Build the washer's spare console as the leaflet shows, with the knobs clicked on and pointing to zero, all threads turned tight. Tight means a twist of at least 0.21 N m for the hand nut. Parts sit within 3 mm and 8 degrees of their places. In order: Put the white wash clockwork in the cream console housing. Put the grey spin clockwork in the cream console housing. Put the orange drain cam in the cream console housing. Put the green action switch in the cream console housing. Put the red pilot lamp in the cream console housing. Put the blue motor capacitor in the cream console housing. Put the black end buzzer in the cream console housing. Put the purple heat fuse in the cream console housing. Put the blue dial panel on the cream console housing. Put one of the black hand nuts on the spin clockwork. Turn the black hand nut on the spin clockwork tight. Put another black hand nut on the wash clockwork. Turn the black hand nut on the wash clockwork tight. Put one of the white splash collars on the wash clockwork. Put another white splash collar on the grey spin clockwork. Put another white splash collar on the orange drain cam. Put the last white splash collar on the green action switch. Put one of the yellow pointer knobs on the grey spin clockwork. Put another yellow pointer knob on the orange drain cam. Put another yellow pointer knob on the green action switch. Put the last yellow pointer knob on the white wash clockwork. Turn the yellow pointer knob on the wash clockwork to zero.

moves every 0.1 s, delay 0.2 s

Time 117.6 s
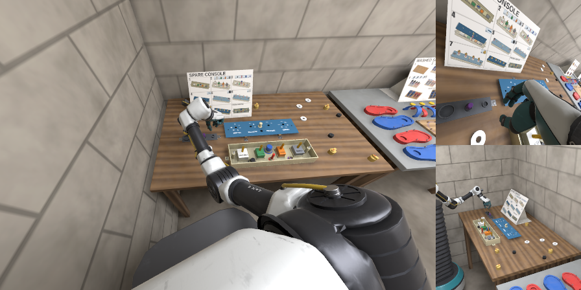C552 R493642392500600500553500585024t515527624i524566626m506566625r490541566l479539560e505614298 E475552

R487498507501471500500
R487498506500470500500
R487498506500470500500
R486499506500470501500
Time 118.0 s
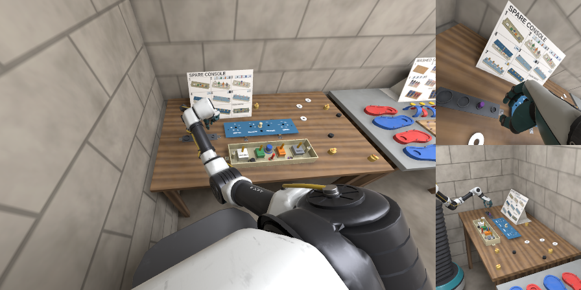C552 R487642396501600500513500599024t515527624i524566626m506566625r490541566l479539560e508615298 E475552

R486500506500471501500
R487502506500471500500
R489505506501474500500
R490510504501478501500
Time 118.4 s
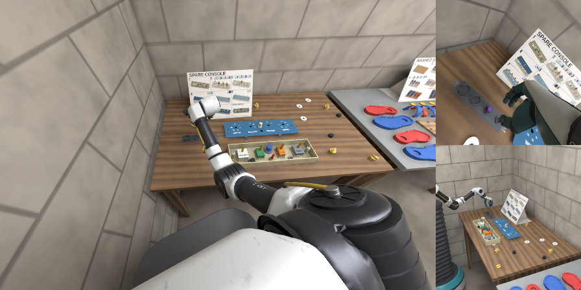C552 R482643399500600499470501595024t515527624i524566626m506566625r490541566l479539560e511615301 E475552

R493516502500484501500
R495518501500490500500
R498512500500496500500
hold
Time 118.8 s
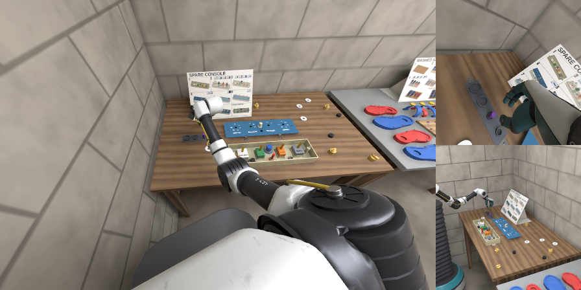C552 R478647400500600500445500584024t515527624i524566626m506566625r490541566l479539560e514612306 E475552

hold
hold
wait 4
R501510499500499500500
R501522500
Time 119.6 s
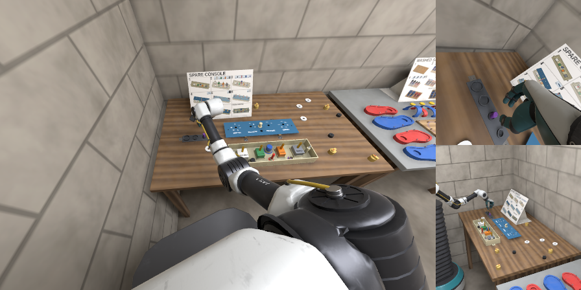C552 R478651401500600500442500582024t515527624i524566626m506566625r490541566l479539560e514612306 E475552

R502530500
R500528500t500505500i500495500m500496500
R500524499
R499518498501500500500t500505500i500494500m500496500
